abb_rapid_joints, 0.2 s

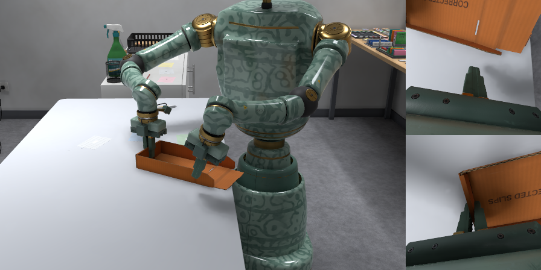R joints 70 44 -72 98 102 -108 -95, 504 -233 785, -1 0 -100, 0 100 0, 6. L joints 73 2 -48 51 92 -105 -113, 621 13 822, -1 -34 -94, 1 94 -34, 0. Torso joints 255. Base. Camera 1640 591 1405, -81 -45 -37, -48 88 0
T_ROB_R: MoveAbsJ [69.9,44.0,-72.2,98.2,102.2,-107.7,-94.6], vmax, fine, tool0;
T_ROB_R: g_MoveTo 6.0;
T_ROB_L: MoveAbsJ [72.6,1.9,-48.3,50.6,92.5,-105.4,-112.6], vmax, fine, tool0;
T_ROB_L: g_MoveTo 0.0;
Set_torso [254.7];
Set_base [0.0,0.0,0.0];

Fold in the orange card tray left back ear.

T_ROB_R: MoveAbsJ [70.0,44.0,-72.2,98.1,102.2,-107.8,-94.5], vmax, fine, tool0;
T_ROB_R: g_MoveTo 0.3;
T_ROB_L: MoveAbsJ [69.8,2.2,-48.7,50.6,89.1,-101.1,-115.5], vmax, fine, tool0;
